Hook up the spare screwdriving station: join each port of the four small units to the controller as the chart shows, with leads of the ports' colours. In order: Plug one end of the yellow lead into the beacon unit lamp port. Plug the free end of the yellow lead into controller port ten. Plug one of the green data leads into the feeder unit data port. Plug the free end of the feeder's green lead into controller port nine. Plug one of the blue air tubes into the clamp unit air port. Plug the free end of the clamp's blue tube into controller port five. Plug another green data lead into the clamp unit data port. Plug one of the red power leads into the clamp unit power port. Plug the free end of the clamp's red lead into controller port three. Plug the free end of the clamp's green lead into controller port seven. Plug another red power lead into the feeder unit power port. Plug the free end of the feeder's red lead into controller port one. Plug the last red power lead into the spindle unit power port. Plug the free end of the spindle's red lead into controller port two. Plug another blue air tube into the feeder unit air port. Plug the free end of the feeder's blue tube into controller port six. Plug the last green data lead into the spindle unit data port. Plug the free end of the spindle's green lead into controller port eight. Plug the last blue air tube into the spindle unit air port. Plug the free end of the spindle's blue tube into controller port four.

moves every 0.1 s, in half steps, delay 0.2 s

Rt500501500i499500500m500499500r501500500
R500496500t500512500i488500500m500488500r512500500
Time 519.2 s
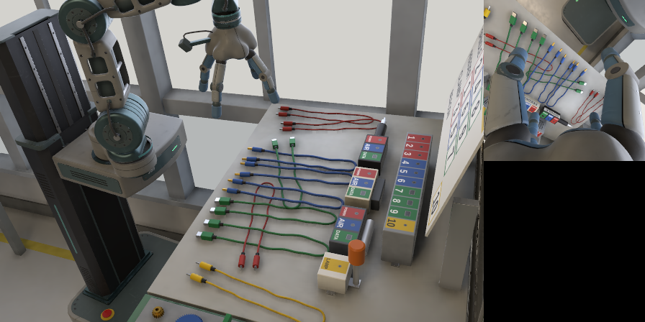C536 R480631498500600500549500587160t500407658i593500658m500593658r407500658e409578499

R500488500
R500486500t500511499i489500499m500489499r511500499
Rt500510499i490500499m500490499r510500499
Rt500511500i489500500m500489500r511500500
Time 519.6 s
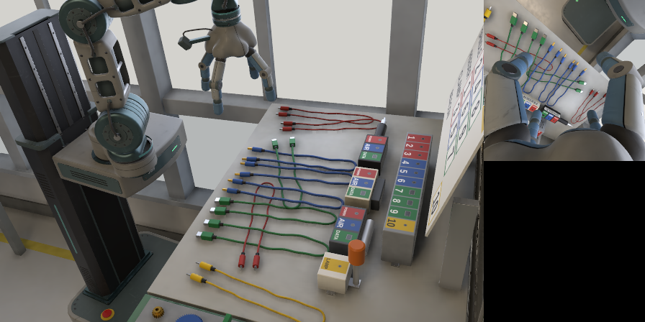C536 R480629498500600500549500587146t500418658i583500658m500583658r417500658e409578499

Rt500513500i488500500m500488500r512500500
Rt500513500i488500500m500488500r512500500
Rt500512500i488500500m500488500r512500500 B500500503
Rt500512500i488500500m500488500r512500500 B500500514
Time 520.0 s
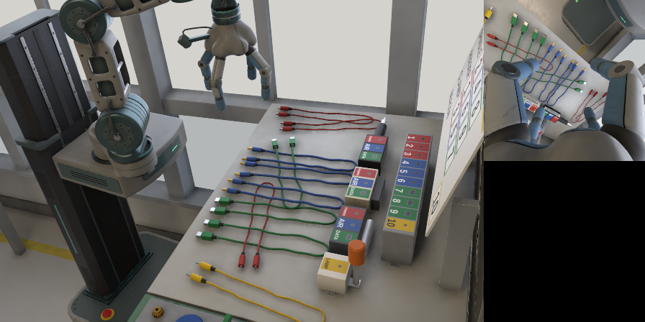C536 R480629498500600500549500587119t500432657i570500658m500570658r430500658e409578499

Rt500512500i488500500m500488500r512500500 B500500530
R501500503t500512500i488500500m500488500r512500500 B500500540
Rt500512500i488500500m500488500r512500500 B500500536
Rt500512500i488500500m500488500r512500500 B500500520
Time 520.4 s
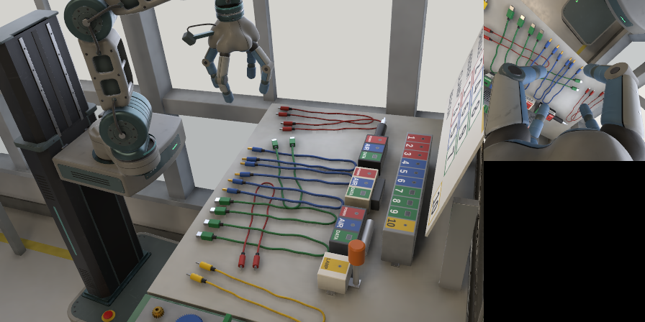C536 R483629504500600500543500590090t500447657i556500658m500556658r444500658e411578500

R499500497t500512500i488500500m500488500r512500500 B494500505
Rt500512500i488500500m500488500r512500500 B481500498
Rt500512500i487500500m500487500r513500500 B470500498
Rt500512500i487500500m500487500r513500500 B469500499
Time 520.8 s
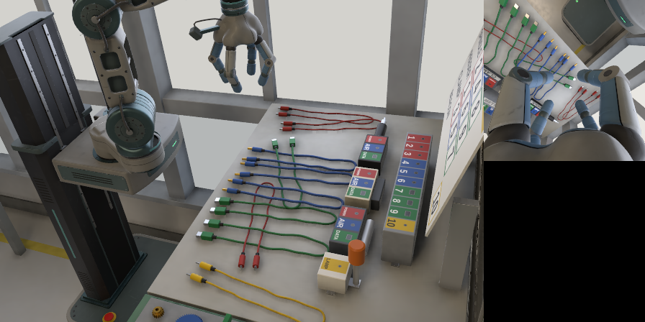C536 R483629511500600500538500592061t500462657i542500658m500543658r457500658e413578503

Rt500505500i487500500m500487500r513500500 B479500500
Rt500505500i494500500m500494500r506500500
Rt500502500i495500500m500495500r505500500
Rt500506498i493500497m500493497r507500497
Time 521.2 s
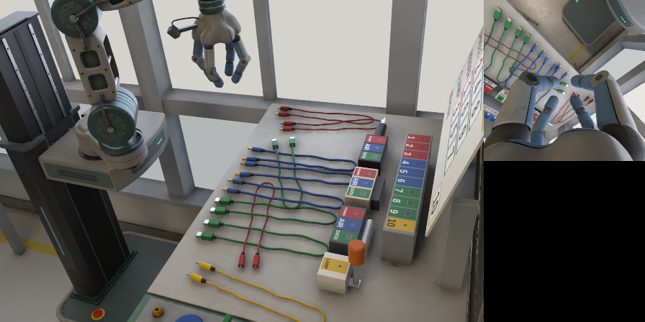C536 R472629515500600500538500592035t500474658i528500658m500528658r472500658e402578508

Rt500501500i497500500m500497500r503500500
Ri499500500m500499500r501500500
Rt500498501
hold
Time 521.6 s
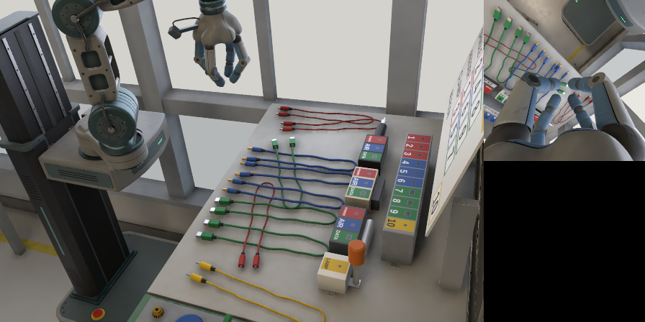C536 R472629515500600500539500592026t500478657i523500657m500523657r477500657e402578508

hold
R500496500
R500484500e500484500
R500468500e500466500
R500458500e500456500
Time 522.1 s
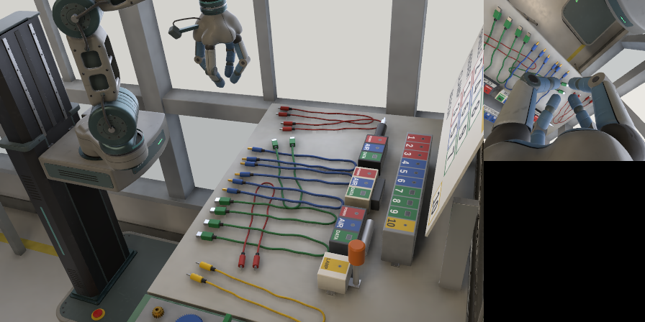C536 R473629515500600500539500592028t500476658i523500657m500523657r477500657e402578508

R500456500e500456500
R500464500e500462500
R500480500e500476500
hold
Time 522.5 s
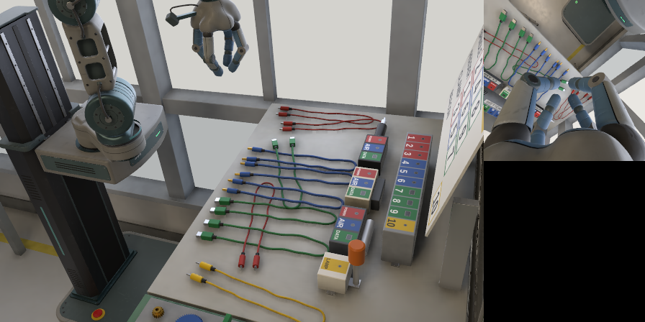C536 R473620515500600500539500592028t500476658i523500657m500523657r477500657e402570508

R500500500
hold
hold
hold
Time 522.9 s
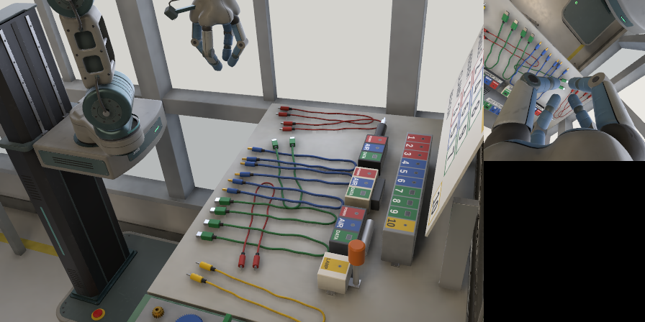C536 R473618515500600500539500592028t500476658i523500657m500523657r477500657e402567508

Re499502511
Re498502523
Re499502530
Re500502533
Re502504534
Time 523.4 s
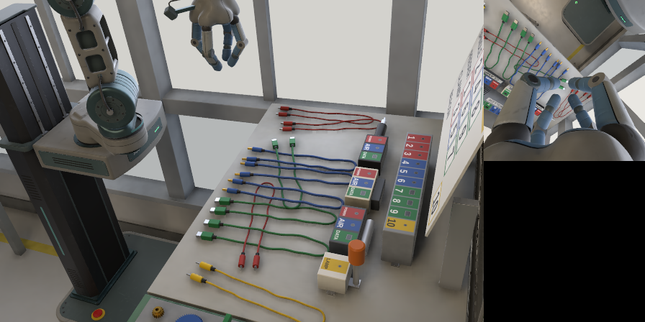C536 R473618515500600500538500592028t500476658i523500657m500523657r477500657e402567510

Re503504537
Re504502539
Re505502542
Re506502545
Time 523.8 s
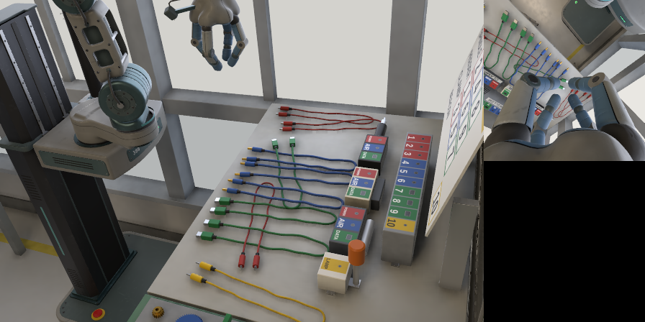C536 R473618515500600500538500592028t500476658i523500657m500523657r477500657e402568517

Re507502545
Re509502546
Re509502546
Re512500545
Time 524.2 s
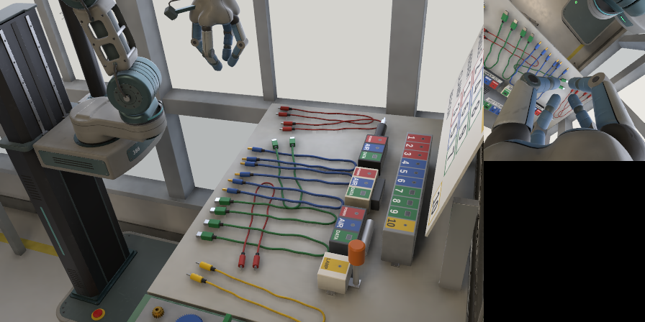C536 R473618515500600500538500592028t500476658i523500657m500523657r477500657e403568526

Re514500546
Re514500546
Re516498545
Re517498543
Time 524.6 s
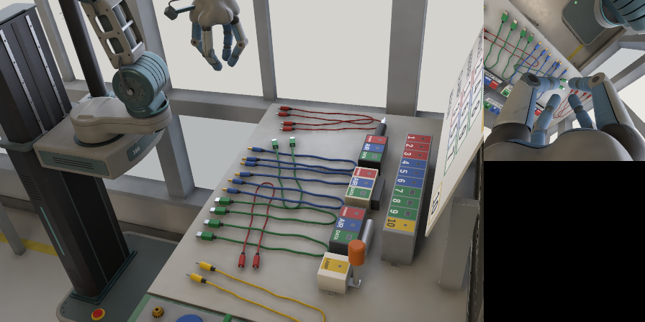C536 R473618515500600500538500592028t500476658i523500657m500523657r477500657e405568536

R498508486498504499500
R495520464498510499500
R492532437499518497500
R490542418498524495500e511498492
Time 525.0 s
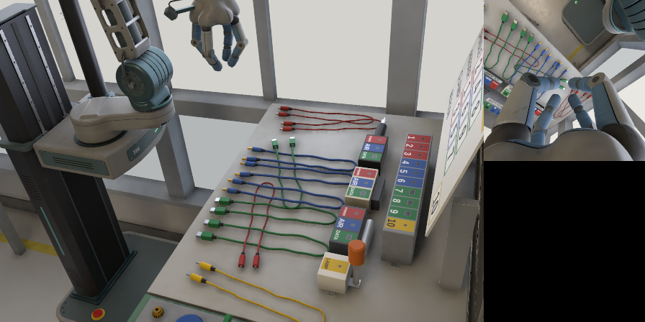C536 R473619514500600500539500592028t500476658i523500657m500523657r477500657e408568543

R486548407496528494500
R484550402496530494500
R485552400495530496500
R486552398495530496500
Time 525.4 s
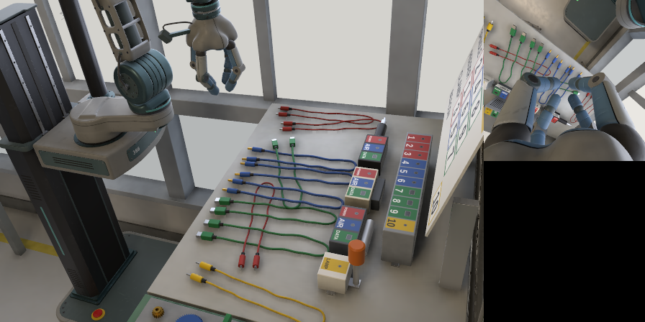C536 R471627498503600498554500584028t500476658i523500657m500523657r477500657e410568541

R487552401494528495500
R487552401494530495500
R487552401494530493500
R487552401496530494500
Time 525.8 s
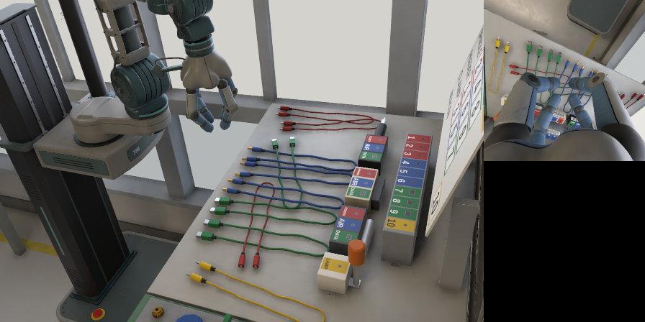C536 R467639477505600495571499571028t500476658i523500657m500523657r477500657e415567532

R485552400495530496500
R486552398494530495500
R487552401494530493500
R487552401494528493500
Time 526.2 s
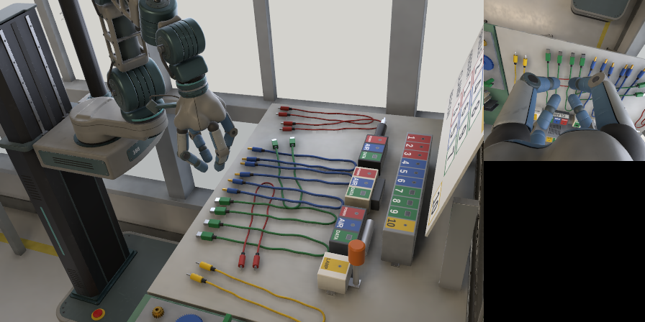C536 R465650456508599492584498554028t500476658i523500657m500523657r477500657e420567519

R489556406499524497500
R490562413502520501500
R493568426506516505500
R493570439512510508500
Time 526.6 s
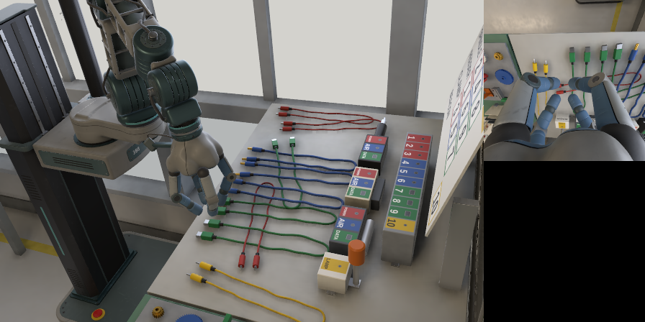C536 R462662435509599489593496535028t500476658i523500657m500523657r477500657e424570501

R497564454514504509500
R498552466512500508500
R500532482506500505500
hold
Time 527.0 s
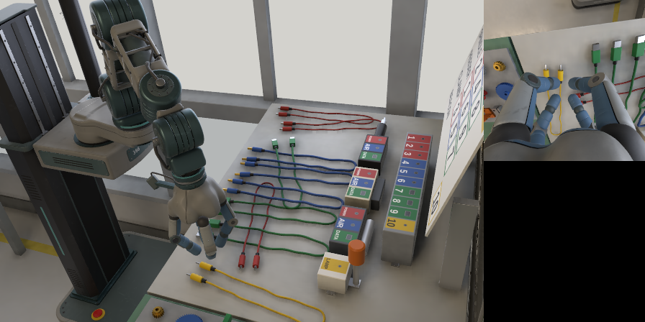C536 R460676422503600497596498527028t500476658i523500657m500523657r477500657e429579482

hold
hold
hold
R500506500t500505500i495500500m500496500r505500500
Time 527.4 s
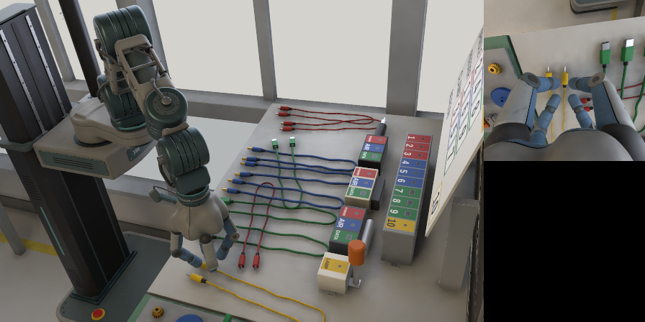C536 R460680420500600500596500527028t500476658i523500657m500523657r477500657e431583477

R500512500
R500514500500502500500t500505500m500495500
R500514500500504500500t500502499i498500499m500498499r502500499
R500514500t500502499i498500499m500498499r502500499
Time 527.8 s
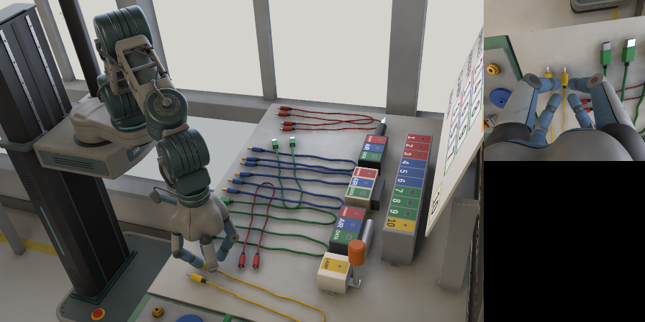C536 R460681420500600500596500527022t500480658i520500657m500521657r480500657e431583477

R500514500500502500500m500498499
R500512500
R500508500i499500500r501500500
R500506500
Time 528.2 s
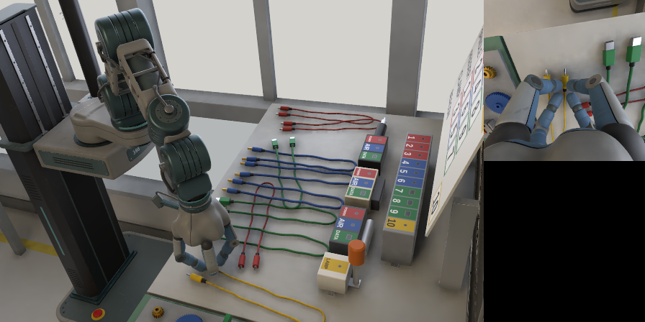C536 R460684420500600500597500525017t500482657i518500657m500518656r482500657e431584476

R496506500
R481506509500498500500
R461504517500494500500
R447502524500490500500
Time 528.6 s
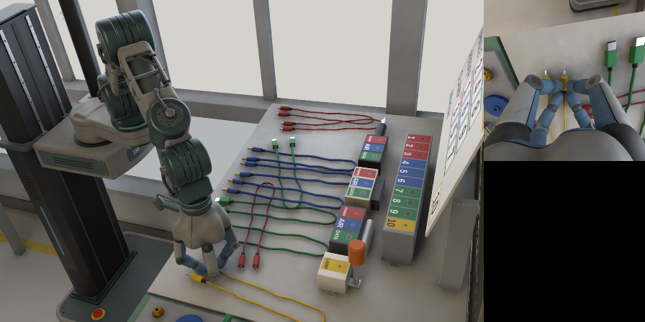C536 R459686420500600500597500525015t500483657i517500656m500517656r483500657e432585476

R440502525500490500500
R437502526500490500500
R436502527502490501500
R442502526502490501500e479486521
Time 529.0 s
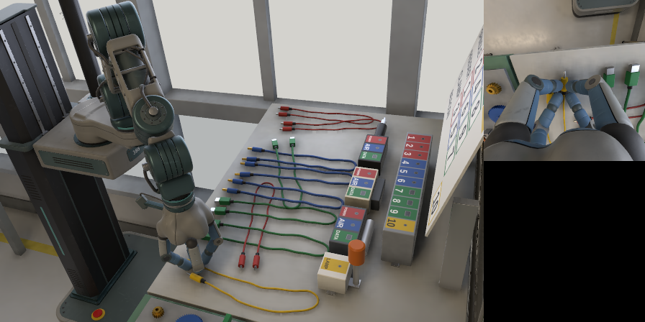C536 R450686424501600499595500531015t500483657i516500656m500517656r483500657e427580479

R450502521500492500500e483488518
R468502516499494497500
R479504508497498492500
R488504503492500483500
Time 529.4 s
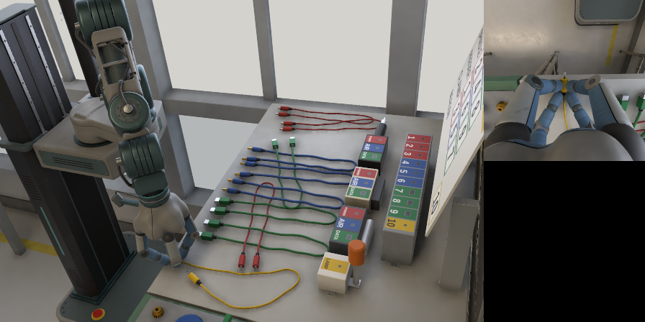C536 R438686429501600499593499537015t500483657i517500656m500517656r483500657e421576483

R491504505490500475500
R491506505488500470500
R492508503489500468500
R494508504488500465500
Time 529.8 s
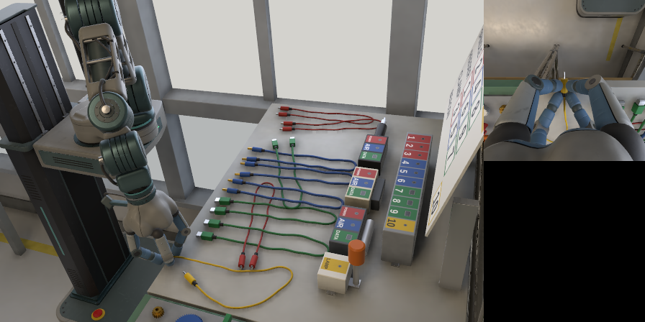C536 R435687430512599494592491539016t500483657i517500657m500517656r483500657e416574486

R495504502486500465500
R495504502487500467500
R495506502488500470500
R497506501491500476500
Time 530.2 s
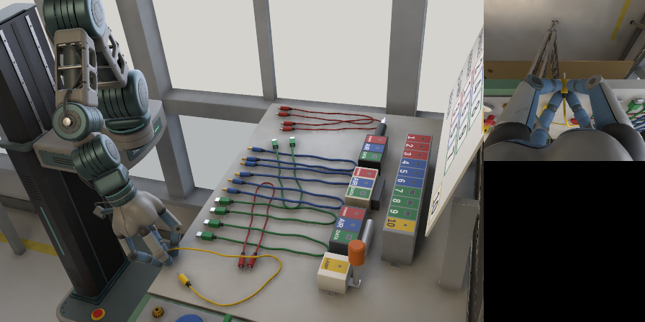C536 R434688430536592485587473540016t500482657i518500657m500517656r483500657e407573485

R500502500493500481500
R500502500
hold
hold
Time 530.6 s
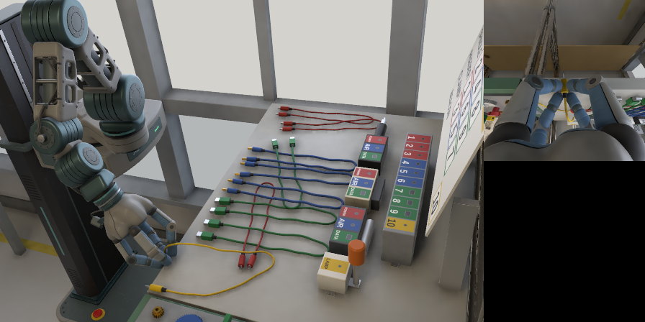C536 R434688431551583479581461543016t500482657i519500657m500517656r483500657e398574480

hold
R500498500t500503499i494500498m500497499r504500499
R502494501t500509496i485500492m500487494r513500493
R502494501501500503500t500510495i484500491m500487493r513500492
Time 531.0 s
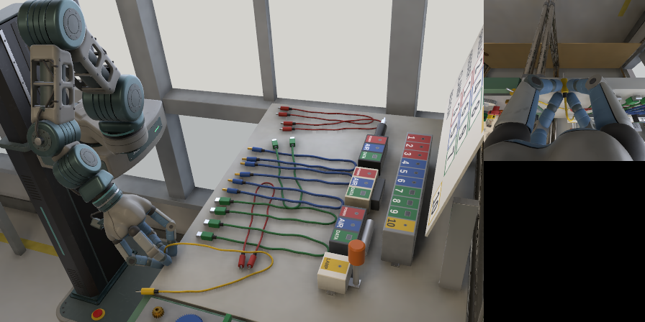C536 R434688431552582478581460543016t500482657i519500657m500517656r483500657e397574479

R500492500t500510495i484500491m500488494r511500494
R500486500503500504500t500511495i483500491
R500478500502500505500t500511494i482500490m500489494r511500494
R504468497501500507500t500512494i481500490m500488494r512500494
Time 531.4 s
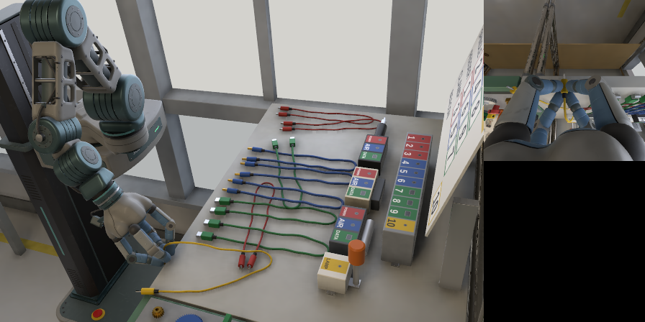C536 R434687431551583479581461543010t500483656i517500656m500512654r488500654e398574481

R511462496502500505500t500513494i480500489m500487493r513500493
R527460490500500500500t500514493i479500488m500486492r514500492
R538462485498498495500i478499486m500485491r515499491
R538468485497498492500t500515492i476499486m501484491r516499491
